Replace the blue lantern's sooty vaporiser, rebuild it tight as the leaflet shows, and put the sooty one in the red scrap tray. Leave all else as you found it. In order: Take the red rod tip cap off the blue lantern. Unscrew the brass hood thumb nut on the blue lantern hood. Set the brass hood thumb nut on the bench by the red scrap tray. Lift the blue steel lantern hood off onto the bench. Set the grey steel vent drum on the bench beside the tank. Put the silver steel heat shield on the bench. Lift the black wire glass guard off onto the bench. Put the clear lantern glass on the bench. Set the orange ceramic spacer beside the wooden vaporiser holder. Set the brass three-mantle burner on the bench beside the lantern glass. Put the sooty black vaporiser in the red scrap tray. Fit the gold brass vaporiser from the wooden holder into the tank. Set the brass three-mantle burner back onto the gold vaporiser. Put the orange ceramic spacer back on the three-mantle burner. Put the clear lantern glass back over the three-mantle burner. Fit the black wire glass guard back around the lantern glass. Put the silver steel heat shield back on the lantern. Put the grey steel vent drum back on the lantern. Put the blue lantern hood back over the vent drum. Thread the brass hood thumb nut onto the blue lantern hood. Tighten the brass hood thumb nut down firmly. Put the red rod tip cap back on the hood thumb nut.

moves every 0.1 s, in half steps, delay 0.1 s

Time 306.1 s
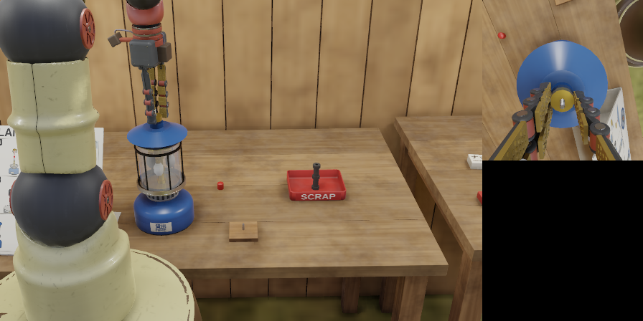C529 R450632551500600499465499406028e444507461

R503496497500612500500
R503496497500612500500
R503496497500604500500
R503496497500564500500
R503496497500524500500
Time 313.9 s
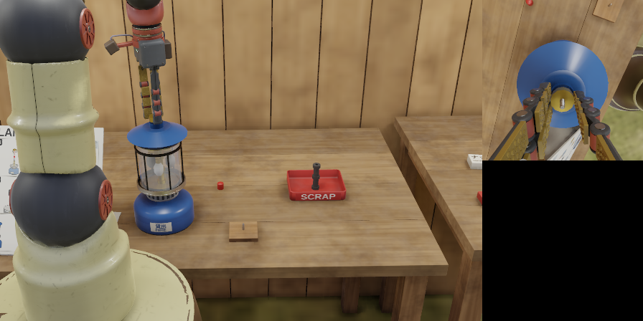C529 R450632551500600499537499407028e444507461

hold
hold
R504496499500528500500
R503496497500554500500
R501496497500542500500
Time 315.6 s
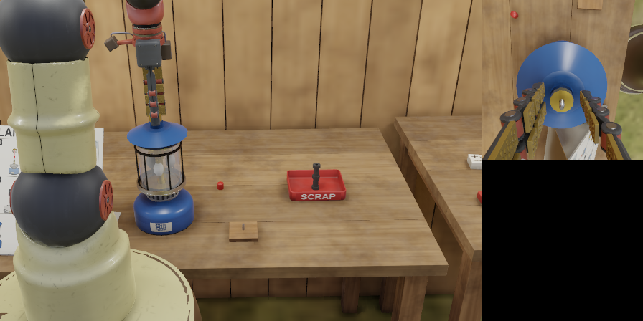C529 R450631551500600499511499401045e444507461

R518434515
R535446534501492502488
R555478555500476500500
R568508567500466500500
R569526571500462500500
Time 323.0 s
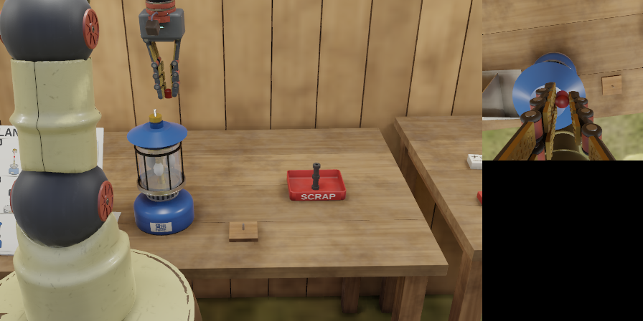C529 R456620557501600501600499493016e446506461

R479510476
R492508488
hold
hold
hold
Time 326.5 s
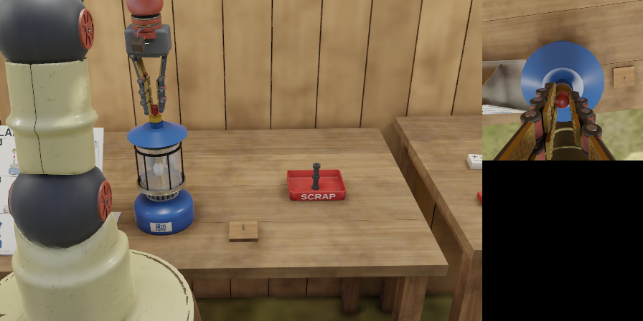C529 R450627551500600500600500493016e444506460

R504498499
R503494497
hold
hold
hold
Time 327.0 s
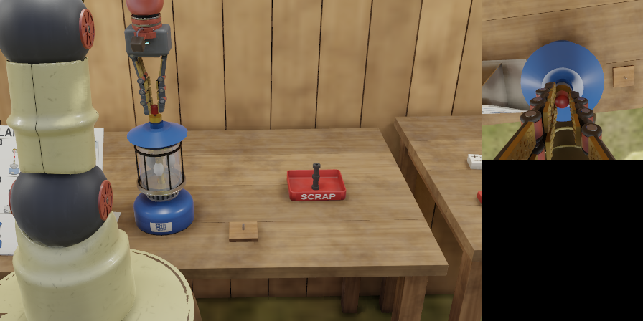C529 R450627551500600500600500493016e444505459

R504496499502500499523
hold
hold
hold
hold
hold
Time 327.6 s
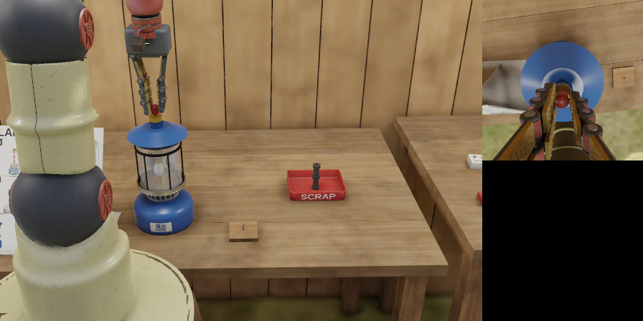C529 R450627551500600500600500493019e444505459

hold
hold
R501494496
R501480497
R501462497500500500521
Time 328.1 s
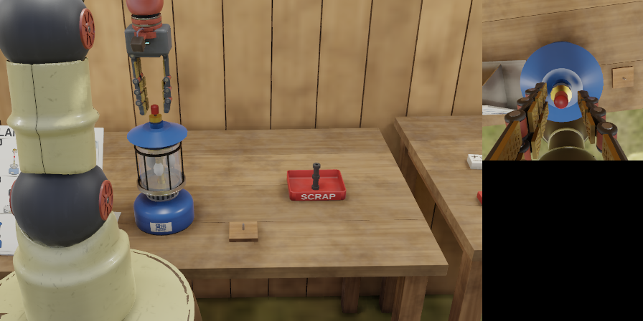C529 R450627551501600500600499493039e444505459

R502440493
R500428483
R500424468
R498432452
R498446446
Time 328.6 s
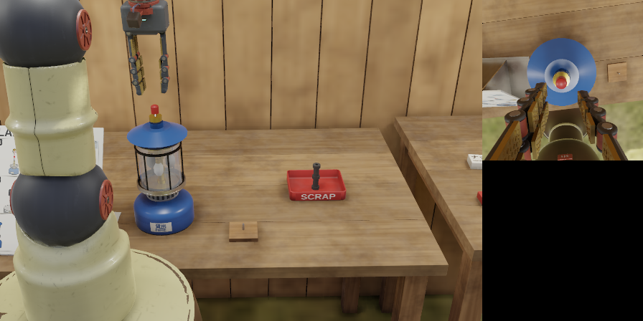C529 R450612548501600501600499493039e444500450

R499458448
R499472460
R501480472
R501490485
hold
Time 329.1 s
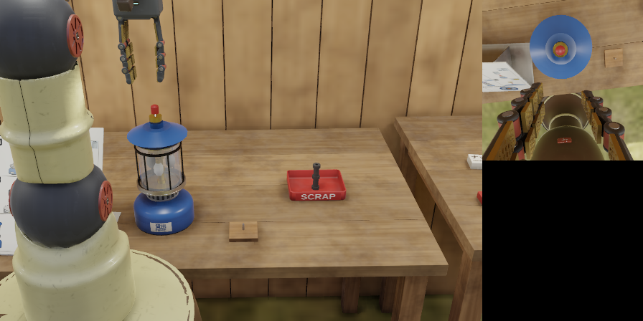C529 R449602536501600501600499493053e443496438

hold
hold
hold
hold
hold
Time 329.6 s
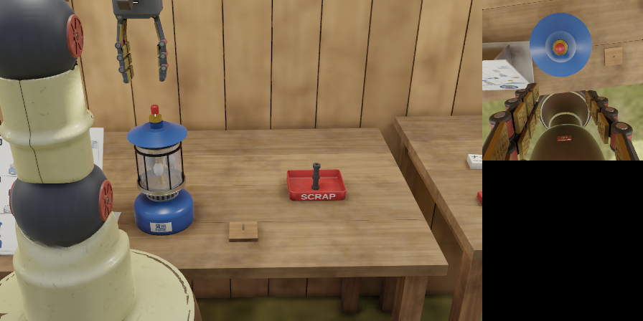C529 R449602536501600500600499493060e443496437

hold
hold
hold
hold
hold
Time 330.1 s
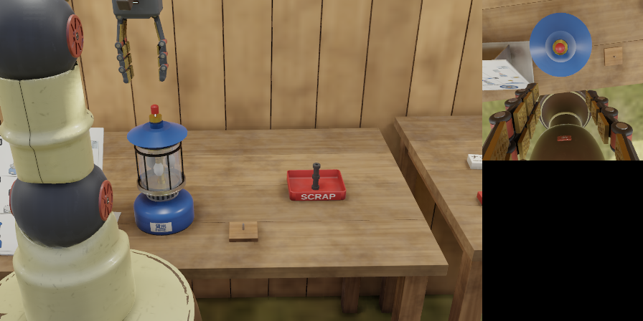C529 R449602536501600500600499493060e443496437

done
